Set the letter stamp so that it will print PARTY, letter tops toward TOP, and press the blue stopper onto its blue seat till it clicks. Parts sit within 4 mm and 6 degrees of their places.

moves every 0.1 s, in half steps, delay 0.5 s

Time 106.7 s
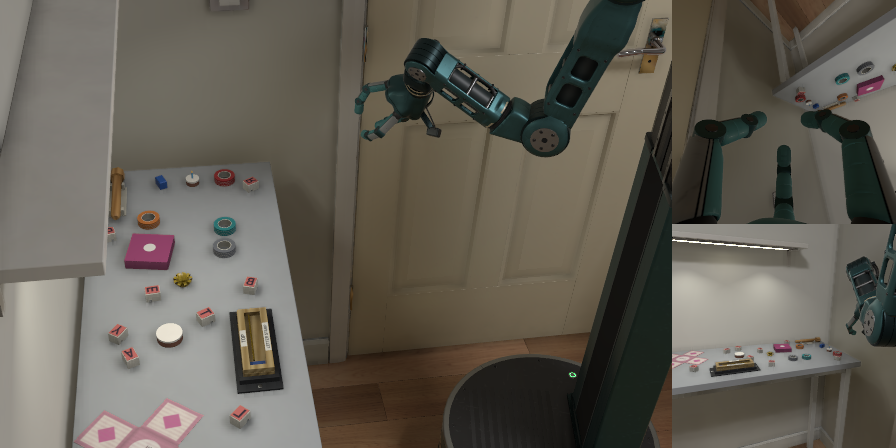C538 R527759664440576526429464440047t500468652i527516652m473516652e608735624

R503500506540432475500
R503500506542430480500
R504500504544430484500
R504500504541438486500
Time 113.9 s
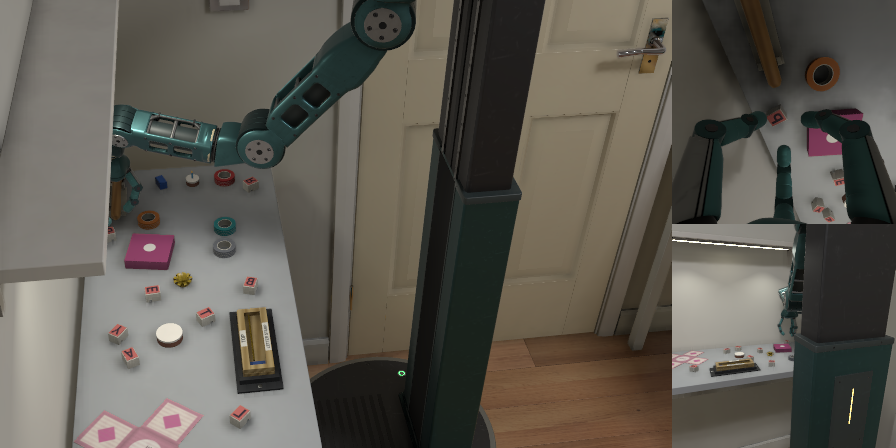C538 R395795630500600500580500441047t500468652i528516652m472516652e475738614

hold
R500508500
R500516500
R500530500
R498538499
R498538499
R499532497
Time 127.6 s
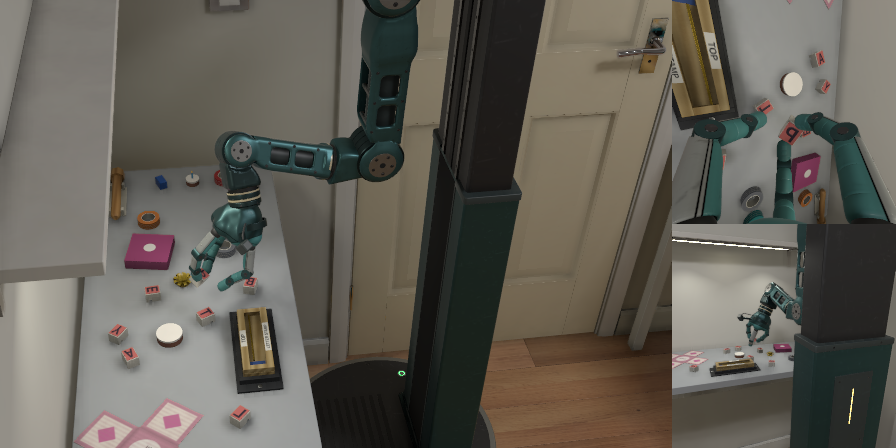C538 R455786571457587476419474552036t500468652i520512653m479512653e529742610

R529510482508552437500
R523516486509542452500
R515518492507530471500
R509518497504516487500
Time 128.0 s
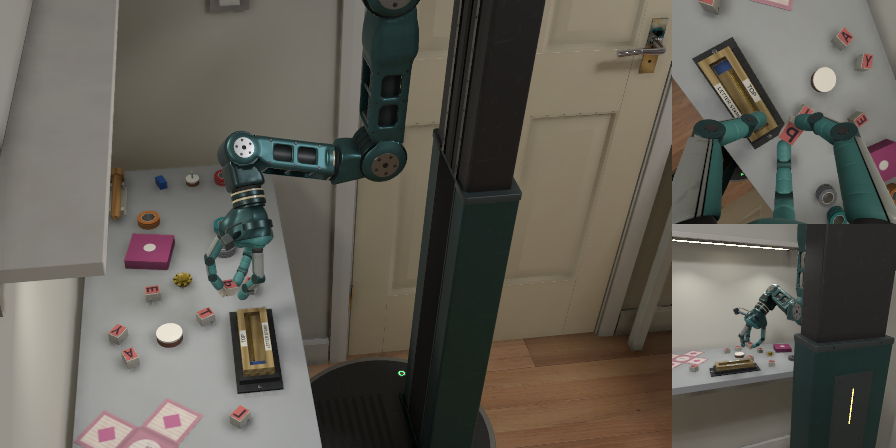C538 R465787566484596476444511582036t500468652i520512653m479512653e527742610

R503512499
R500508500
R498506499499500502500
R500506500
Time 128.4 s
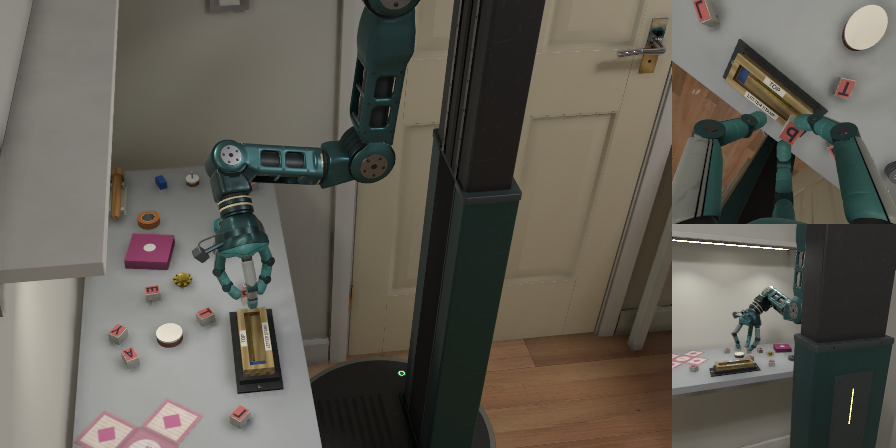C538 R472789563515597482481521596036t500468652i520512653m479512653e523741609

hold
hold
hold
hold
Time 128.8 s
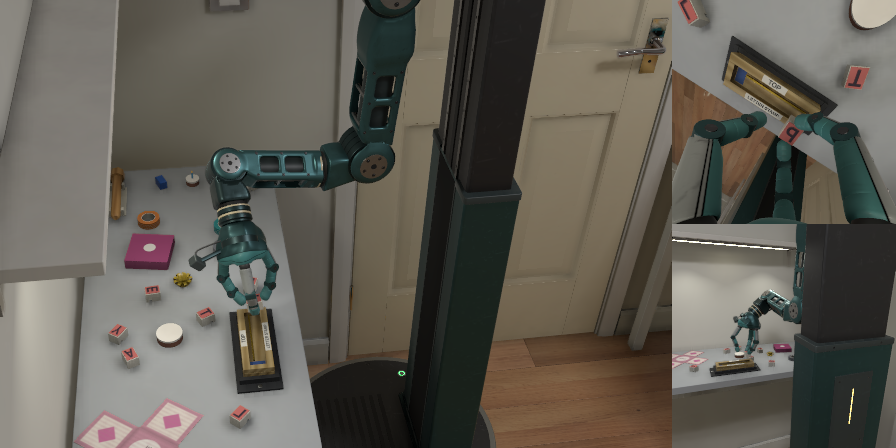C538 R472792562517597482486521597036t500468652i520512653m479512653e523741609

hold
hold
R496502499
R494504498
R494508498
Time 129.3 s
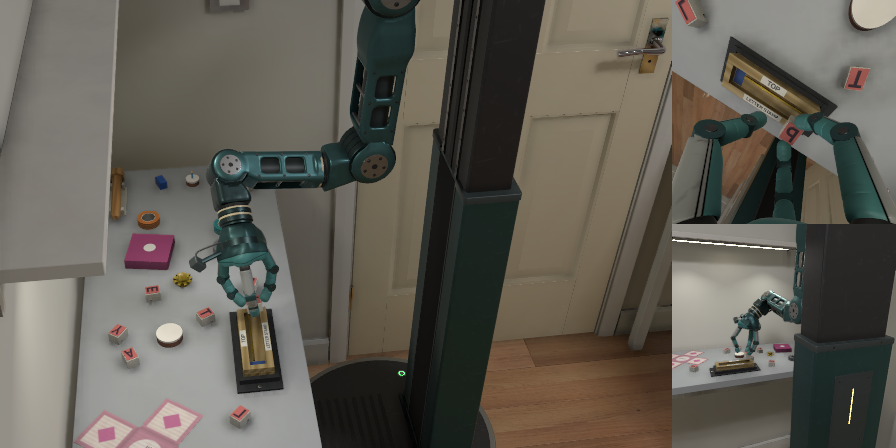C538 R472792562517597482486521597036t500468652i520512653m479512653e523741609

R496510501499502502500
R497514501
R500518500
R500516500
R500512500
R498508499
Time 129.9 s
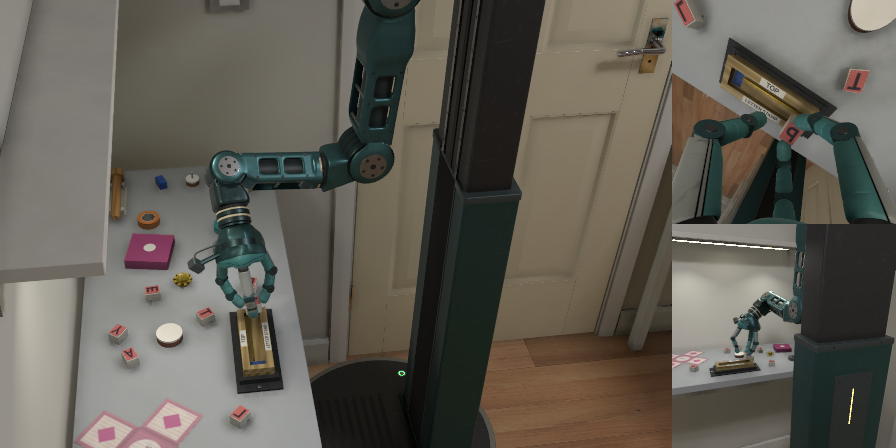C538 R472794562517597482486521597036t500468652i520512653m479512653e523741609

R498506499499500502500
R500504500498500508500
R504502501498500514500
R508502502496500518500
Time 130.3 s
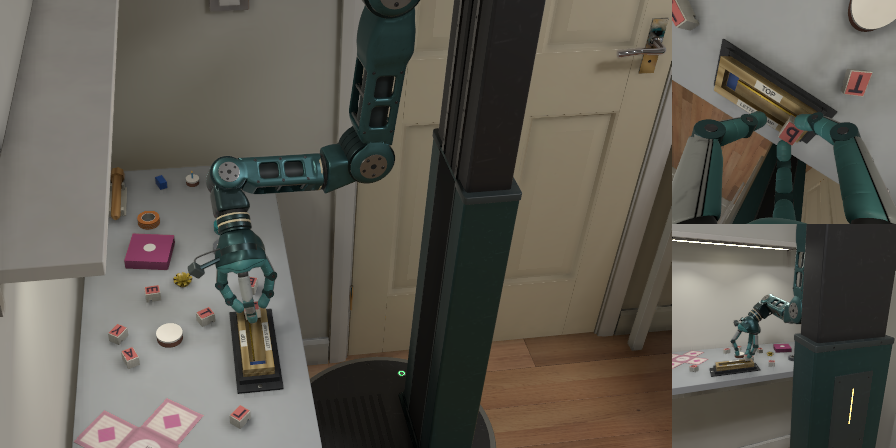C538 R471797562516597481487521597036t500468652i520512653m479512653e523741609

R508504502496500518500
R506508502498500512500
R504510501500500506500
R499508502
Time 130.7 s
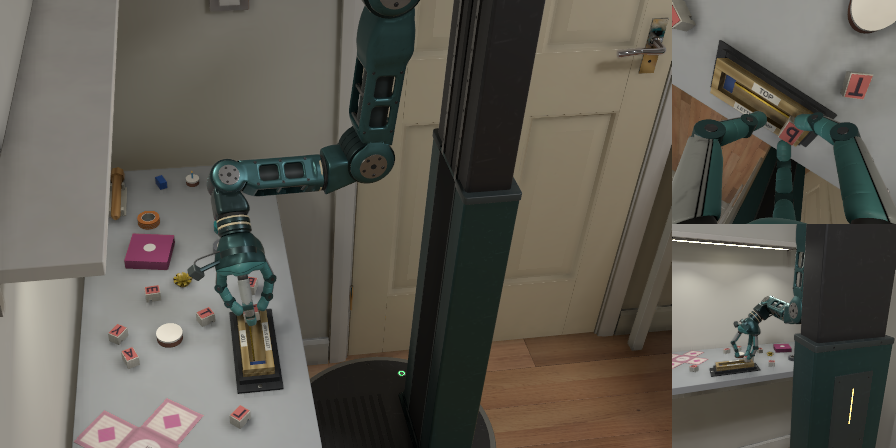C538 R471798562511597480486521597036t500468652i520512653m479512653e525742609

hold
hold
hold
Ri500500499m500500499
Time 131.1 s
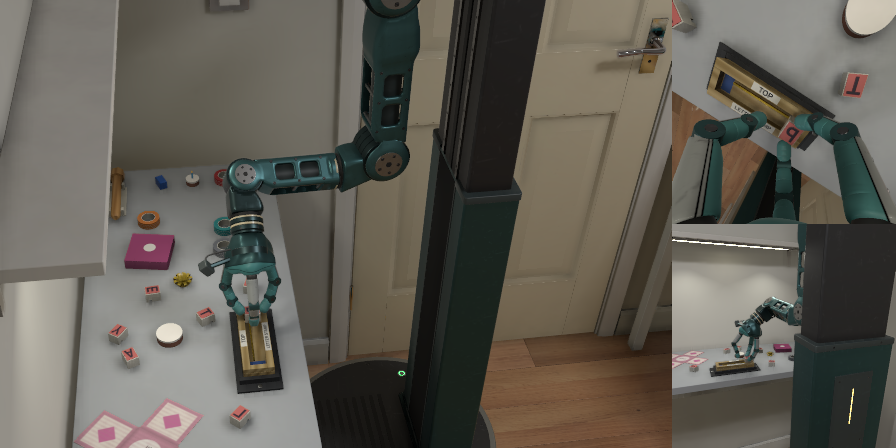C538 R472799562503598479484521596036t500468652i520512653m479512653e531741611

Ri500500499m500500499
Ri501500500m499500500
Rt500498500
Rt500497500i501501500m499501500
R500498500t500496500i502501500m498501500
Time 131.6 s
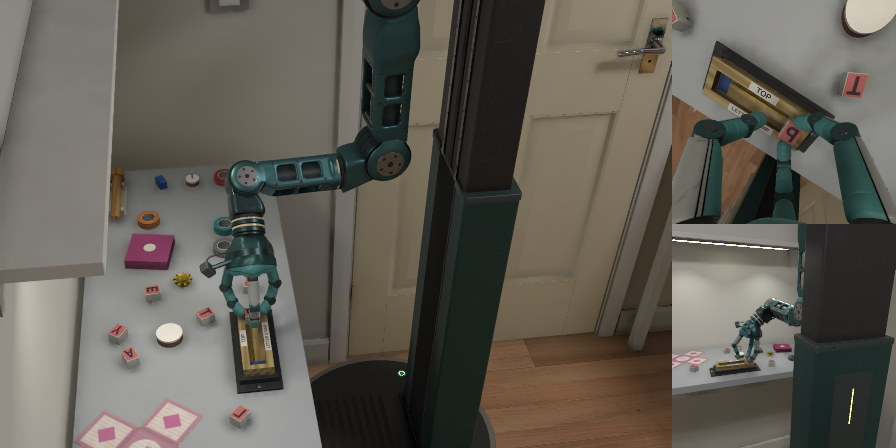C538 R472800563502598479484521596037t500468652i521512653m479512653e531741611

R500494500i503502500m497502500
R500486500499498502500t500499500i503502500m496502500
R498468499498496508500t500502500i505503500m495503500
R490454497494494519500t500503500
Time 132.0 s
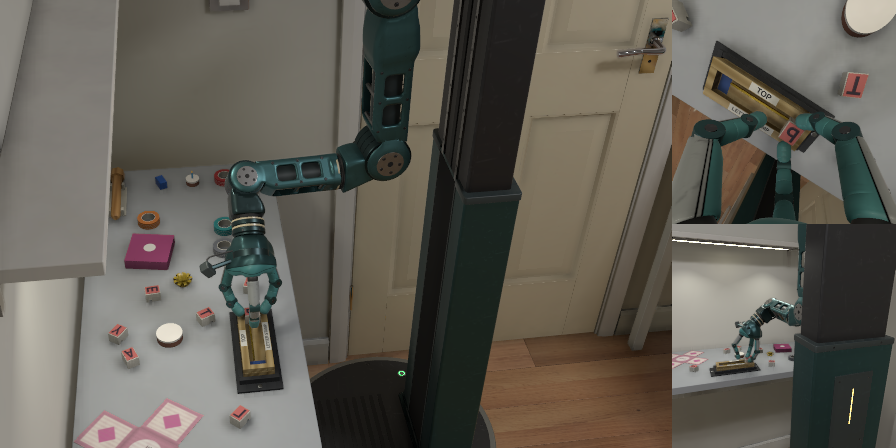C538 R472800563503598479484521596039t500467652i522513653m478513653e531741611

R478460491488488542500t500503500
R461476483485480565500i501501499
R435490475491472573500
R410498467501466568500
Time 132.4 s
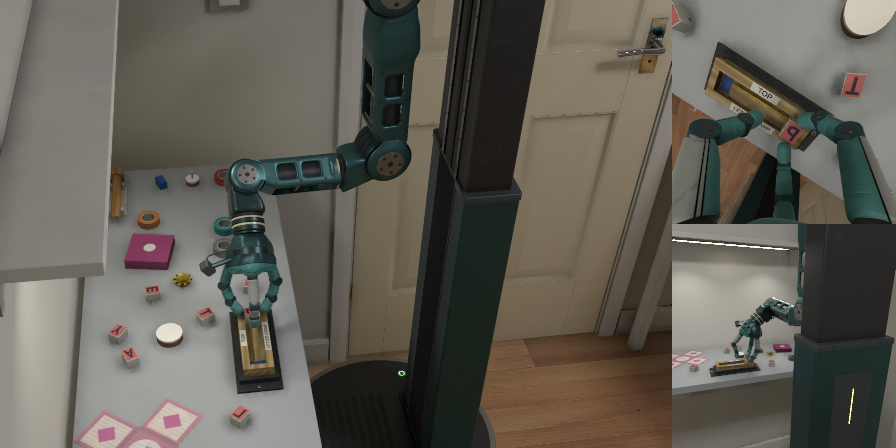C538 R472797563501598478482521596047t500464652i525515653m474515653e531741611

R388500457513462550500
R377502452523458533500
R371500452529454520500
R380500455531452514500
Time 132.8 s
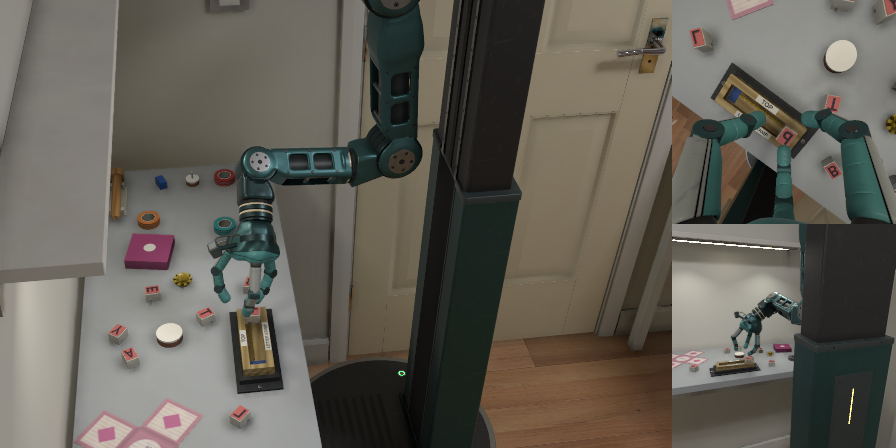C538 R465791560472591470466520592049t500467652i528516653m472516653e538741613

R400504464531456516500
R427512472525462519500
R459520485515476513500
R483520494506488508500
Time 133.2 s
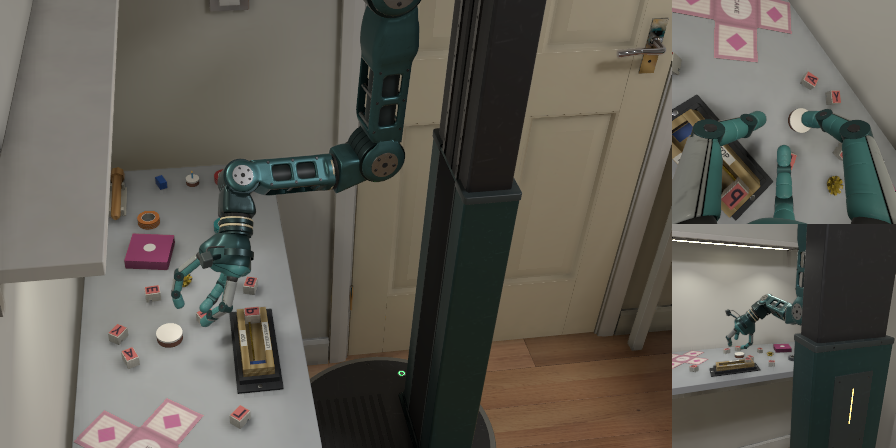C538 R442791551453582468438495579049t500467652i528516652m472516653e516741605

R496516499
R500510500
hold
hold
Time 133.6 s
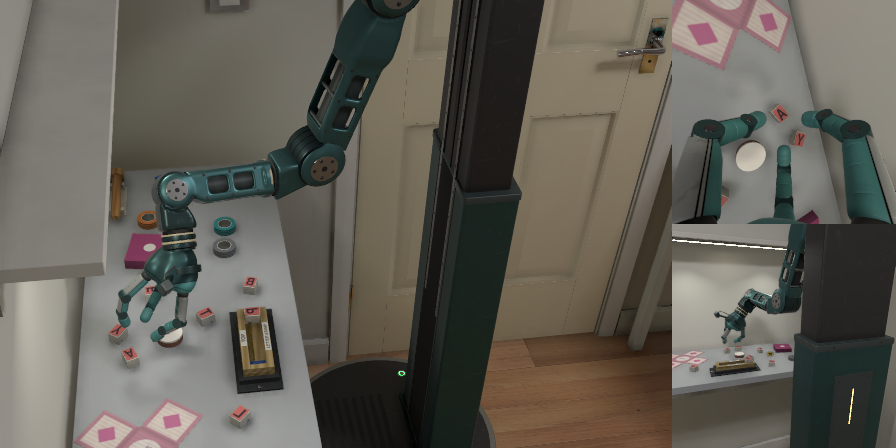C538 R423792544452583470420474554049t500467652i528516652m472516653e496735597

hold
R498506499
R495514496
R488526492
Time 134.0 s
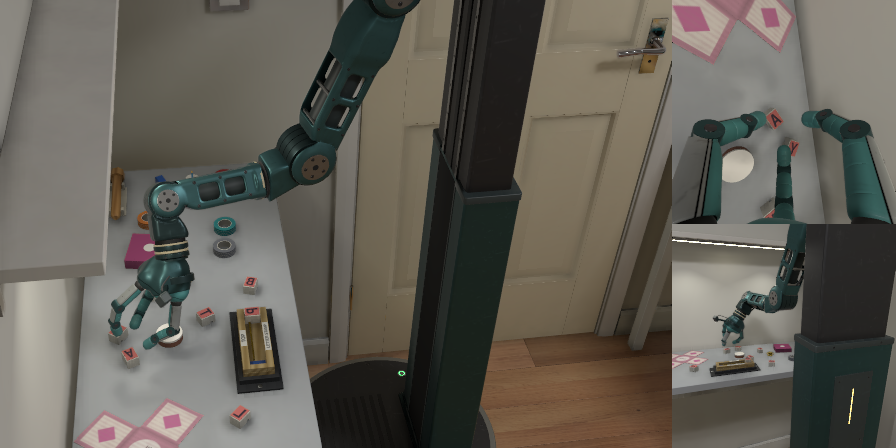C538 R421795544451582470419471552049t500467652i528516652m472516653e495734596

R484534491
R484534491
R488528492
R492520493
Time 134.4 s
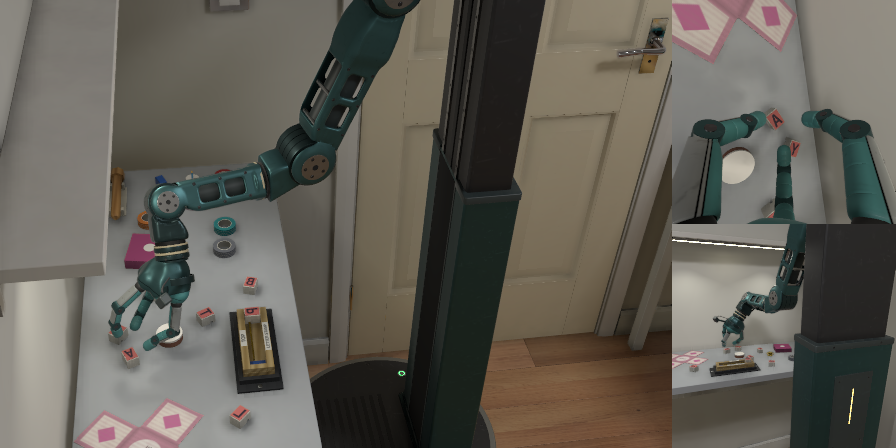C538 R421797544451582470419471552049t500467652i528516652m472516653e495734596

R495514496
R496508499
R498504499
hold
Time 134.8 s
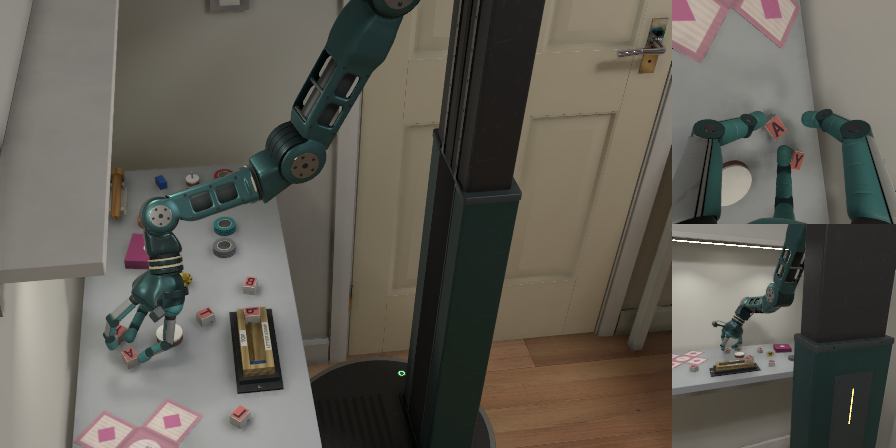C538 R418804542451582470419471552049t500467652i528516652m472516653e490731594

hold
hold
Rt500509500m508495499
hold
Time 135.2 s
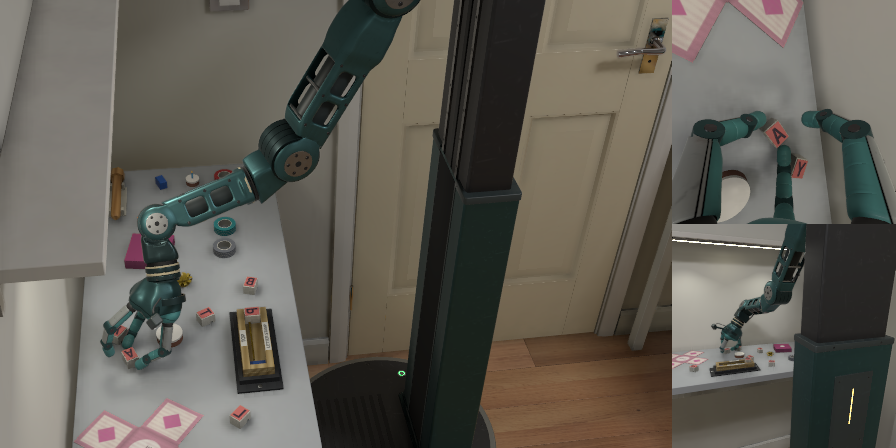C538 R417805541451582470419472552049t500467652i528516652m472516653e488730593

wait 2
Rt500502500m503499500
Rt500503500m504498500
Rt500504500m505497500
Rt500505500m505497499
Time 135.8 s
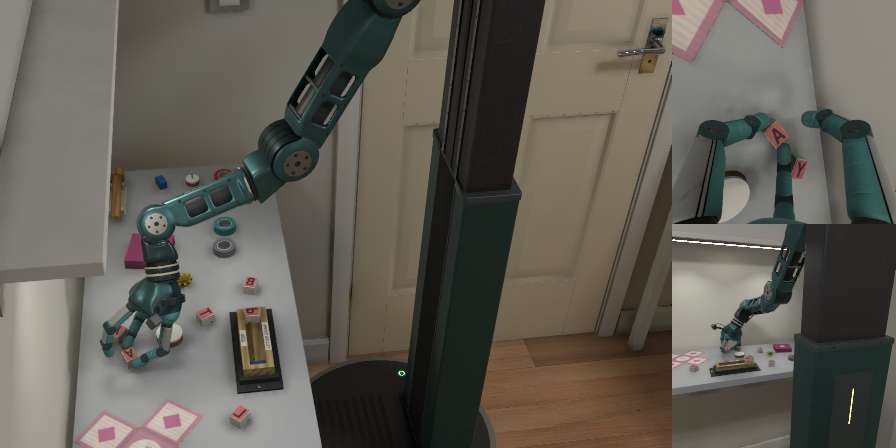C538 R417805541451582470419471552039t500475652i528516652m478513652e488730593

Rt500505499m506497498
Rt500505498m506497497
hold
hold
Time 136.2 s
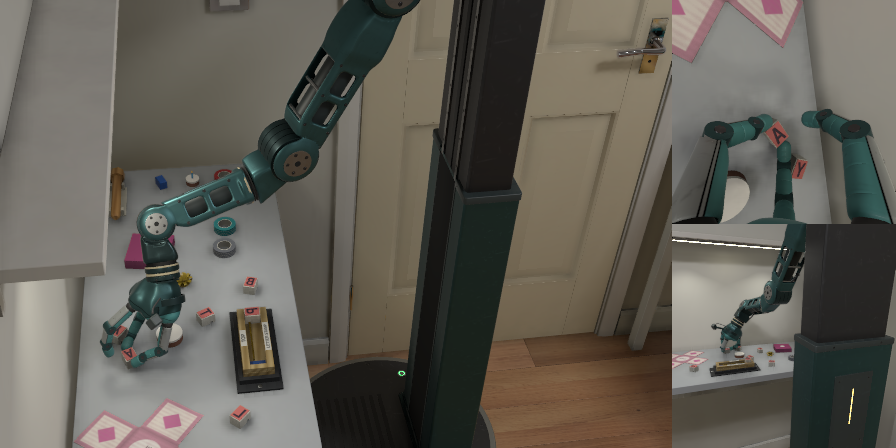C538 R417805541451582470419471552037t500476653i528516652m479512654e488730593

R500496500
R500486500
R502462501504498501500
R504438501510490503500
R512428502523470507500
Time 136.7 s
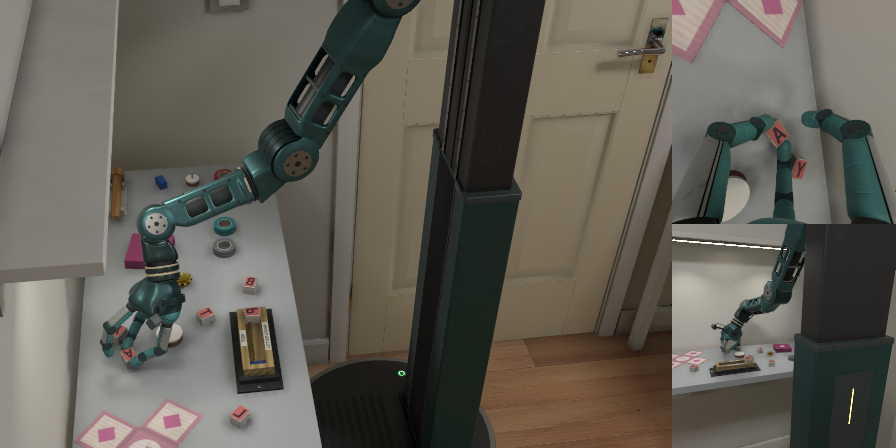C538 R417805541451582470419471552037t500477653i528516652m479512653e488730593

R522432505538450512500
R527450509545436517500
R530468510544430519500
R534484511542428520500
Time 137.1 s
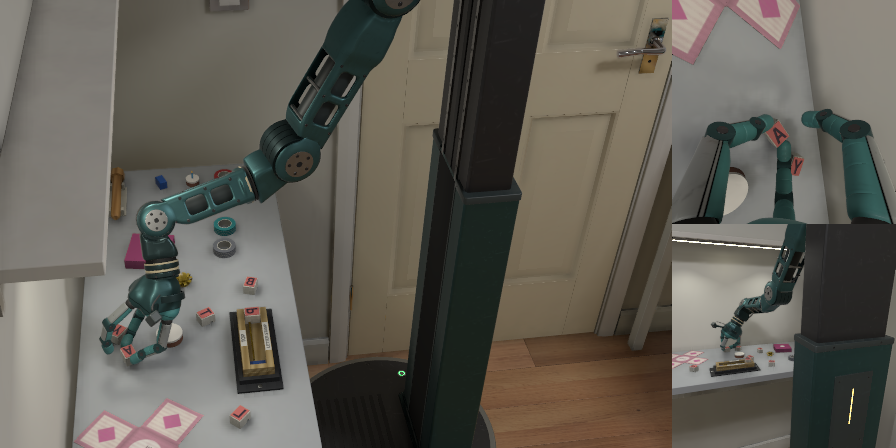C538 R417800541451582470419470551037t500477653i528516652m479512653e490731593

R538490512539426523500
R542496514534426524500
R544498514532426525500
R544500514533426528500
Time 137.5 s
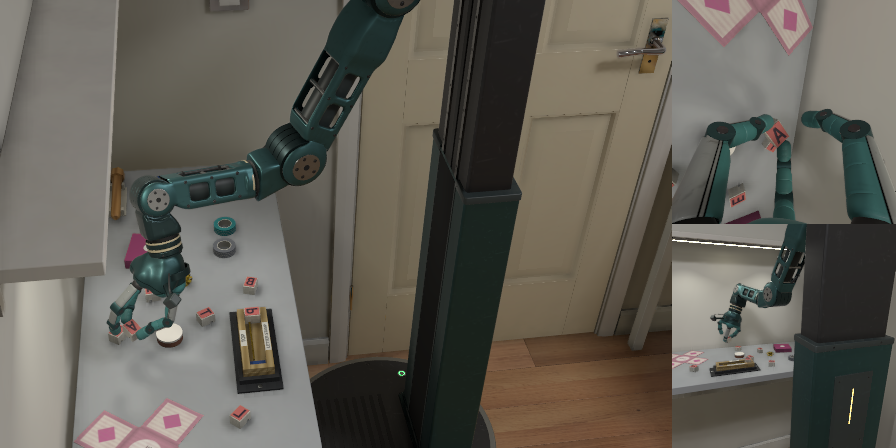C538 R422788543453585474412454510037t500477653i528516652m479512653e492731590

R544500514533428528500
R546502515535428528500
R546502515536428526500
R548500515538428527500
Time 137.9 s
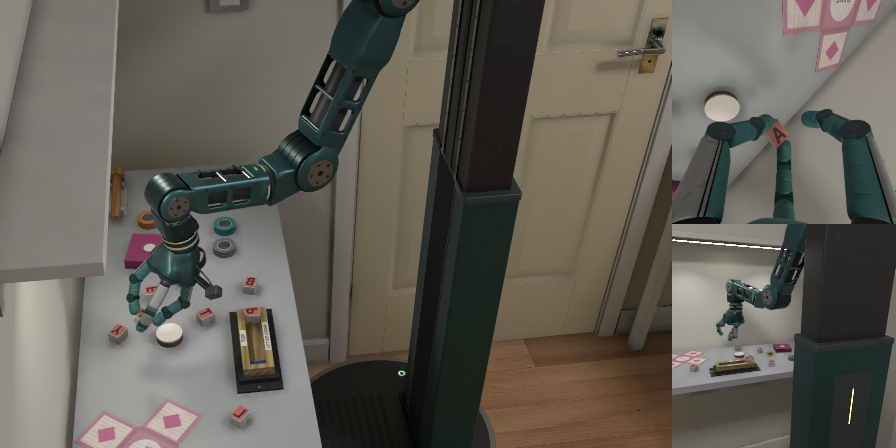C538 R431786546453583471435445448037t500477653i528516652m479512653e500735591

R547500517538430527500
R547500517537430529500
R546500515537430529500
R546500515539430527500
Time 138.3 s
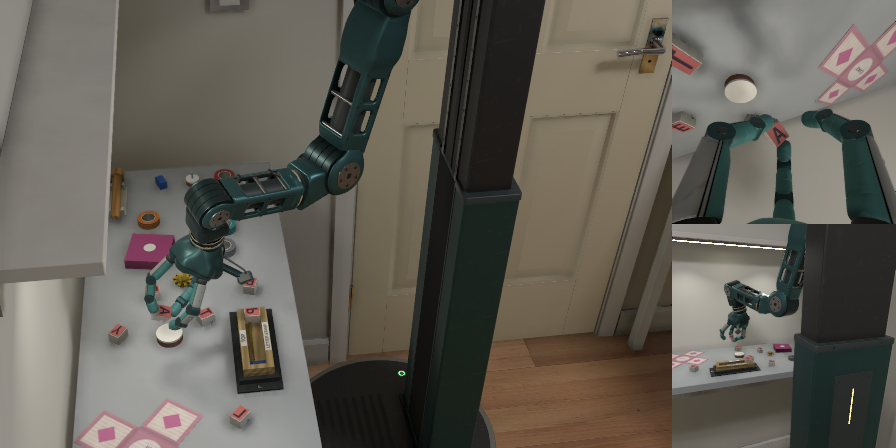C538 R439786548453582467476452416037t500477653i528516652m479512653e512739596

R544500514540430526500
R542500514543432522500
R541500511549434518500
R539500510555436513500
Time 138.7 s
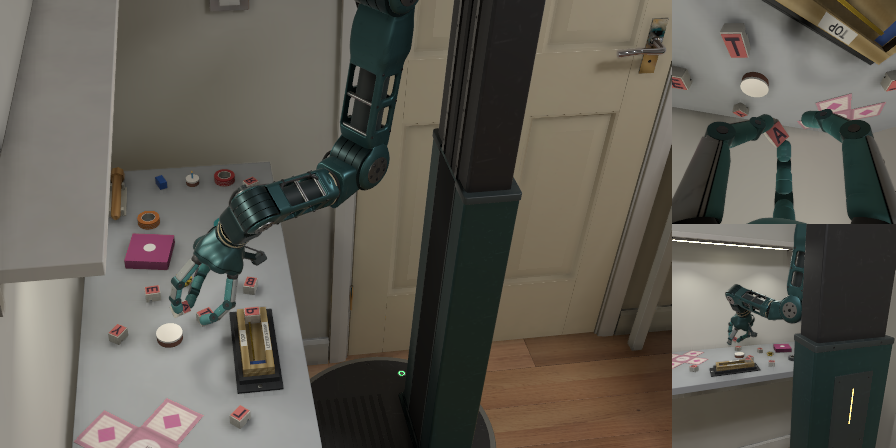C538 R448786551454582465529477407037t500477653i528516652m479512653e524741606

R535500509556438508500
R531500508560442503500
R529502507562444497500
R526502504563446493500
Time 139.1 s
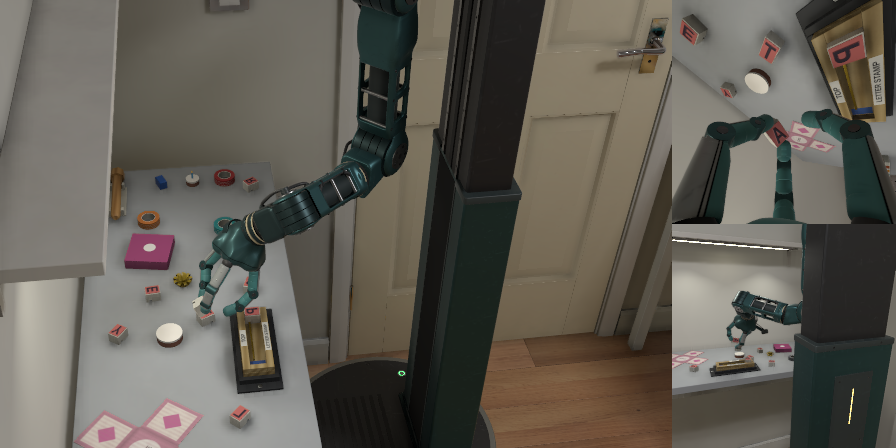C538 R457786554457584469571511430037t500477653i528516652m479512653e531741616

R524502504565448487500
R522502503569452482500
R520504502568456478500
R518508502567458473500
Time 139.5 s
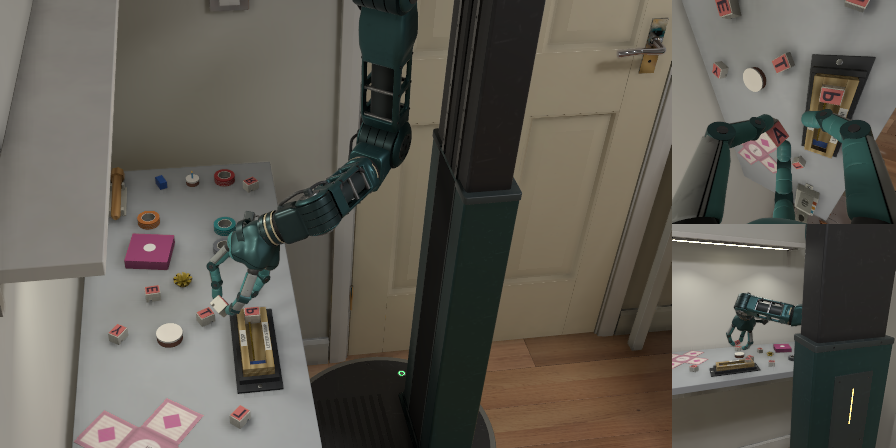C538 R465786557463593491592535483037t500477653i528516652m479512653e531741618

R516510501566460471500
R514514502555466474500
R510518501538474479500
R506518502519486487500
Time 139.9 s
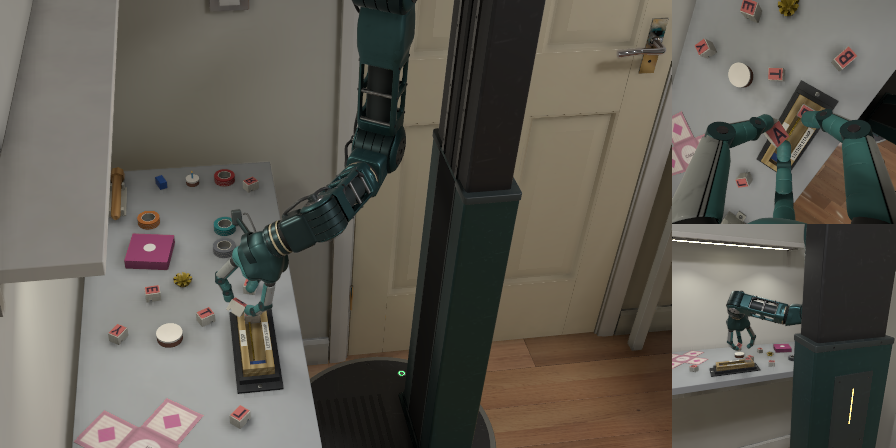C538 R470787558470593520594525524037t500477653i528516652m479512653e527742611

R502514501
R499508502
R499506502498500499500
R500504500
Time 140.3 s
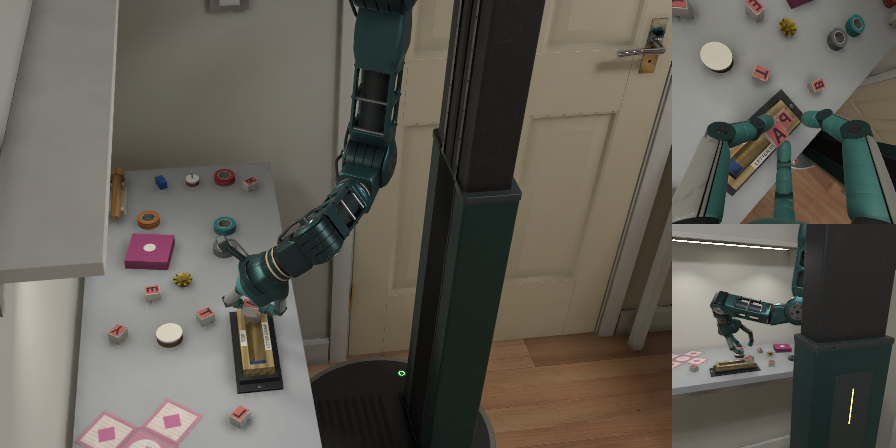C538 R473790559478582553584489553037t500477653i528516652m479512653e524741601

hold
R500502500
hold
hold
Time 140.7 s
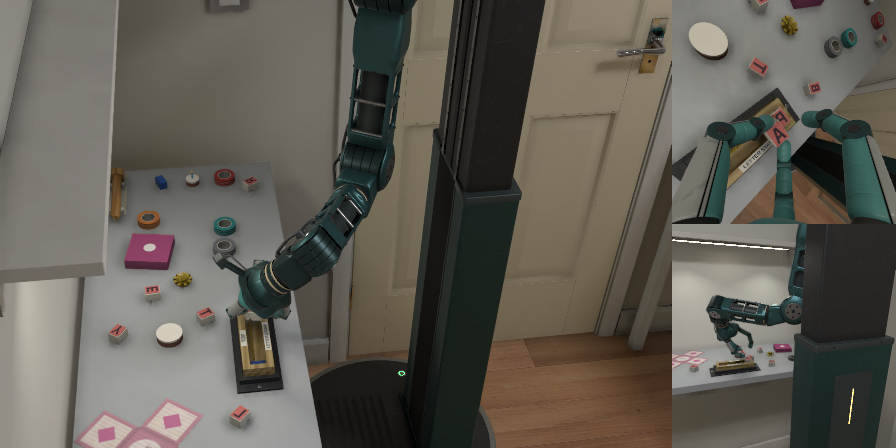C538 R473792560478581554582485555037t500477653i528516652m479512653e523741600

hold
hold
R500504500502498501500
R497510501
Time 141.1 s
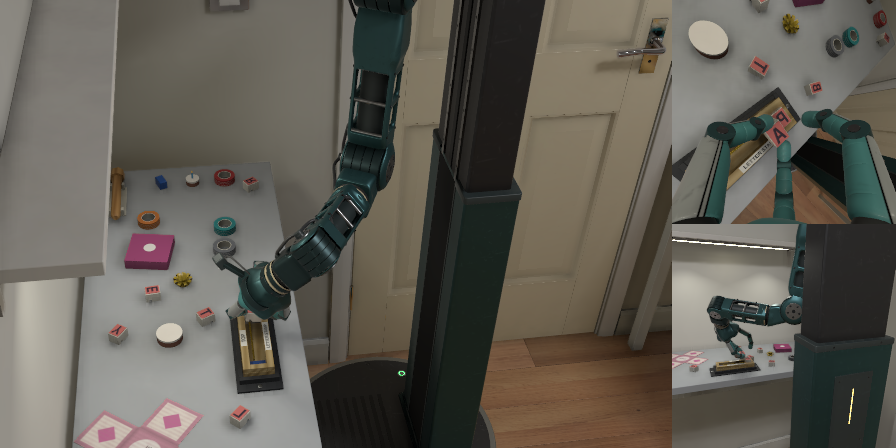C538 R474792560479581554582485555037t500477653i528516652m479512653e523741600

R497512501
R500510500500498500500
R500510500
R500512500
R500512500
